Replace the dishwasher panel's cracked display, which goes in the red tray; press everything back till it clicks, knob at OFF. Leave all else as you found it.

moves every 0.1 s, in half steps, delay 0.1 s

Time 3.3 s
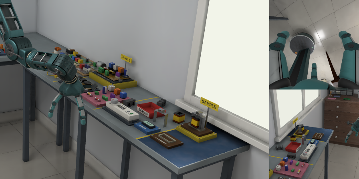C521 R455679635503600501467502406148t500416653i573542653m427542653e395622658

hold
R505494514500498498500t500506500i495497500m505497500
R510484533501496494500t500512500i490494500m510494500
R510476562504494491500t500511500i490494500m510494500
R499472586505492489500t500509500i491495500m509495500
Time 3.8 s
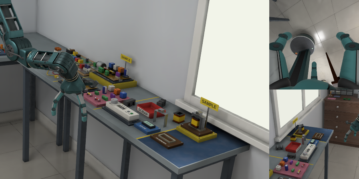C521 R457676641507600503469505405130t500427653i563537653m437537653e394624661

R487474602505490487500t500506500i491495500m509495500
R478478608505488487500t500505500i491495500m509495500
R474480607505488487500t500505500i491495500m509495500
R470484606506488485500t500507500i491495500m509495500
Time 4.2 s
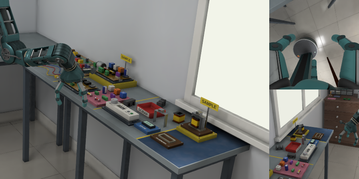C521 R454672661515599506477509403111t500433653i554531653m446531653e387630670

R466486605508490485500t500508500i490494500m510494500
R464486604508490485500t500508500i490494500m510494500
R464486604505488487500t500508500i490494500m510494500
R464486604505488487500t500508500i490494500m510494500
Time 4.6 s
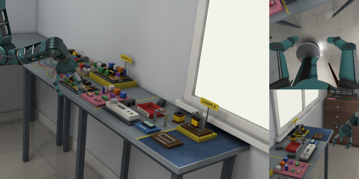C521 R448668683525596511485515402087t500443653i543525653m457525653e374635680

R465488603507490487500t500508500i489494500m511494500
R465488603508490485500t500509500i489494500m511494500
R465486603508488485500t500512500i495497500m505497500
R462486604506488485500t500512500i495497500m505497500
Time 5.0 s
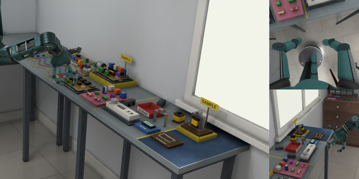C521 R440666705533593517495520402061t500454653i530518653m470517653e360637687

R465488603506488485500t500513500
R466488599507490487500t500506498i489494497m511494497
R471488584507490489500t500519493i475485488m525485488
R478492565504492491500t500506499i495497498m505497498
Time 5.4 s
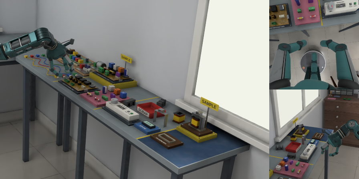C521 R433663726540589523504523403039t500468652i522513651m478513651e350637687

R487496538503496495500t500498502i510505503m490506503
R494498515
hold
Rm497502501
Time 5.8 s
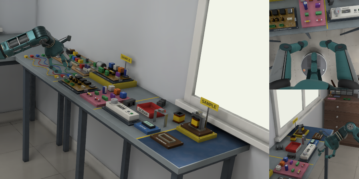C521 R431662733543587526508525403042t500470652i525514652m475515652e347637685

hold
B500500496
B500500486
B500500471
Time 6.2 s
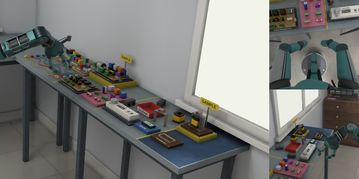C521 R431662732543587526507525403046t500469653i527516652m473516653e347637685

R502500498 B500500456
B500500444
B500500435
B500500428
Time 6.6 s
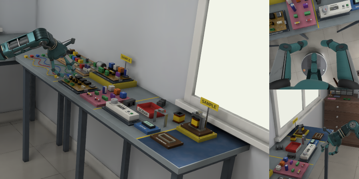C521 R438662720546587520494525403046t500469653i527516652m473516653e348637684

R500500498 B500500424
B500500423
B500500425
B500500431
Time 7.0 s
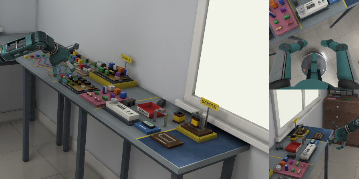C521 R445662697549587509473525407046t500469653i527516652m473516653e349637682

B500500439
B500500449
R500498502 B500500461
B500500475
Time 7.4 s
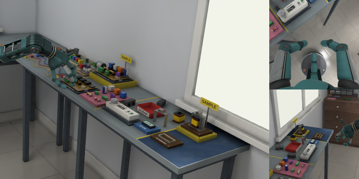C521 R446662678550587501458525413046t500469653i527516652m473516653e350637680

R501500502 B501500489
R499500503 B505500495
B514500491
B526500482
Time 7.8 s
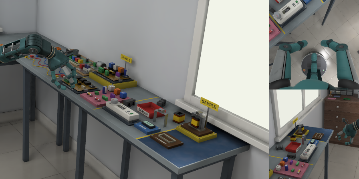C521 R448661674550587499454525415046t500469653i527516652m473516653e352637679

B536499474
B546499467
R507504497500500500500 B554498462
B560498457
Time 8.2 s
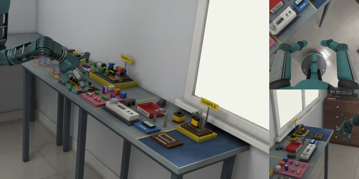C521 R463661666550587495448525418046t500469653i527516652m473516653e365637678

B565497453
B568497451
B571497450
B570497450
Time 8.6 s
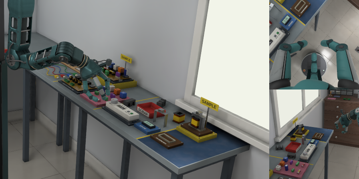C521 R488662646549586488437525426046t500469653i527516652m473516653e391637673

B569497451
B565497453
B559497458
B553498463
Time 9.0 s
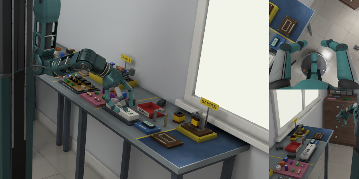C521 R511662623546587481427525436046t500469653i527516652m473516653e419637663

B545498469
R499498501 B536499475
B526499482
B515499491
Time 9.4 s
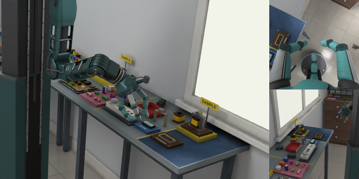C521 R523662607544587477422525443046t500469653i527516652m473516653e436637654

R496498504 B505499498
B500499508
B500499519
B502499532
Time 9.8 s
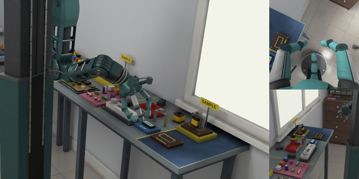C521 R525662607545587478422525442046t500469653i527516652m473516653e440637652

B503499543
B504499554
R503500500500498500500 B505500563
B505500570
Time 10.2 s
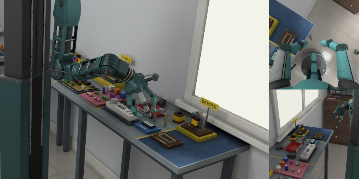C521 R532662619547587484431525432046t500469653i527516652m473516653e441637653

R498500504 B505500575
R499500503 B505500579
B506500583
B506500583
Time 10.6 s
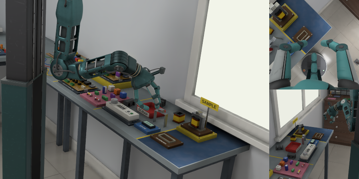C521 R539662642550586495448525419046t500469653i527516652m473516653e443637655

B506500582
B505500578
B505500573
B505500566
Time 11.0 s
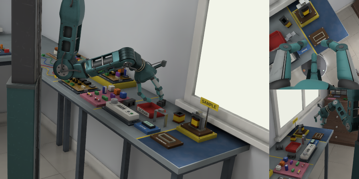C521 R541662667550587506468525409046t500469653i527516652m473516653e444637657

B504499558
B503499548
R500500498 B503499536
B503499525
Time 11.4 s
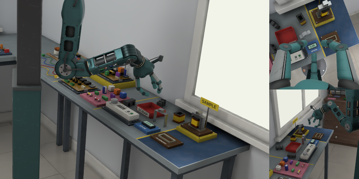C521 R539662684548587514483525405046t500469653i527516652m473516653e445637659

R500500498 B501499513
hold
R500500498
R500500498500502500500
